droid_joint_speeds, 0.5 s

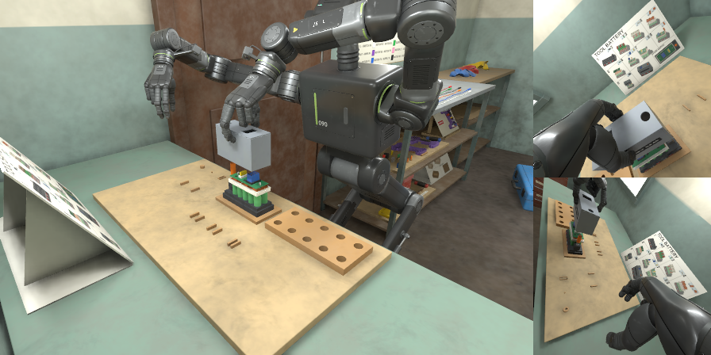R joints 121 74 -87 97 112 -78 -19, 485 -353 211, 0 0 -100, 71 71 0, 65, tips 15 7 124, 24 87 125, 6 87 126, -10 40 66, -21 39 60. L joints 147 19 -112 108 94 -68 85, 479 7 220, 1 -1 -100, -100 3 -1, 52, tips 15 -14 124, 23 -81 126, 6 -81 125, -10 -43 56, -22 -42 51. Torso joints 176. Base. Camera 952 608 468, -61 -67 -43, -74 68 -1

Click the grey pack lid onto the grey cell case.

[0.00, 0.00, 0.00, 0.00, 0.00, 0.00, 0.00, 0.32, 0.000, 0.000, 0.000, 0.000, 0.000, 0.000, 0.000, 0.000, 0.000, 0.000, 0.000, 0.000, 0.000, 0.000, 0.000, -0.02, -0.01, -0.03, 0.08, -0.06, 0.00, 0.13, 0.61, 0.000, 0.000, 0.000, 0.000, 0.000, 0.000, 0.000, 0.000, 0.000, 0.000, 0.000, 0.000, 0.000, 0.000, 0.000, 0.000, 0.000, 0.000, 0.000]
